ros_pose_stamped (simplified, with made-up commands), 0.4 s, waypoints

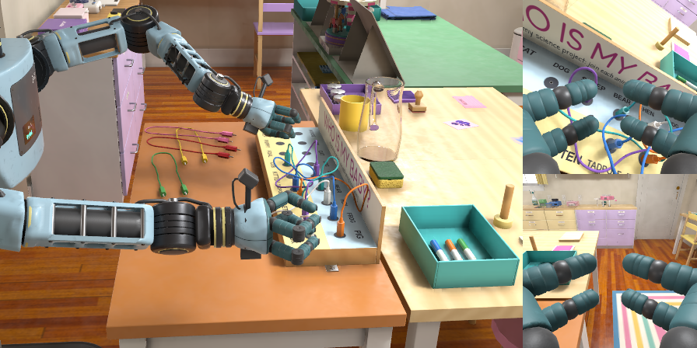R 642 -458 226, 100 0 0, 0 -100 1, 19, tips 19 -18 109, 19 18 109, -19 18 109, -19 -18 109. L 688 95 161, 89 6 -45, 26 -87 41, 19, tips 19 18 109, 19 -17 109, -19 -17 109, -19 17 109. Base. Camera 461 -1283 696, 10 90 -42, 100 -9 2
right_pose: {position: {x: 0.6421, y: -0.4581, z: 0.2262}, orientation: {x: 0.706, y: 0.001, z: 0.708, w: 0.003}}
right_gripper: {position: 0.0190}
right_thumb: {thumb_x: 0.0186, thumb_y: -0.0176, thumb_z: 0.1095}
right_index: {index_x: 0.0186, index_y: 0.0176, index_z: 0.1090}
right_middle: {middle_x: -0.0186, middle_y: 0.0178, middle_z: 0.1091}
right_ring: {ring_x: -0.0186, ring_y: -0.0179, ring_z: 0.1091}
left_pose: {position: {x: 0.6884, y: 0.0950, z: 0.1605}, orientation: {x: 0.820, y: 0.226, z: 0.515, w: 0.108}}
left_gripper: {position: 0.0187}
left_thumb: {thumb_x: 0.0185, thumb_y: 0.0175, thumb_z: 0.1090}
left_index: {index_x: 0.0186, index_y: -0.0174, index_z: 0.1089}
left_middle: {middle_x: -0.0186, middle_y: -0.0174, middle_z: 0.1086}
left_ring: {ring_x: -0.0186, ring_y: 0.0174, ring_z: 0.1085}
base: {forward: 0.0000, left: 0.0000, turn_left: 0.000}

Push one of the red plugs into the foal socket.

right_pose: {position: {x: 0.6425, y: -0.4588, z: 0.2255}, orientation: {x: 0.706, y: 0.001, z: 0.708, w: 0.003}}
right_gripper: {position: 0.0187}
right_index: {index_x: 0.0186, index_y: 0.0174, index_z: 0.1089}
right_middle: {middle_x: -0.0186, middle_y: 0.0180, middle_z: 0.1091}
right_ring: {ring_x: -0.0186, ring_y: -0.0186, ring_z: 0.1094}
left_pose: {position: {x: 0.6871, y: 0.0973, z: 0.1597}, orientation: {x: 0.820, y: 0.234, z: 0.511, w: 0.105}}
left_gripper: {position: 0.0194}
left_thumb: {thumb_x: 0.0185, thumb_y: 0.0177, thumb_z: 0.1091}
left_index: {index_x: 0.0186, index_y: -0.0180, index_z: 0.1086}
left_middle: {middle_x: -0.0186, middle_y: -0.0178, middle_z: 0.1088}
left_ring: {ring_x: -0.0186, ring_y: 0.0178, ring_z: 0.1087}
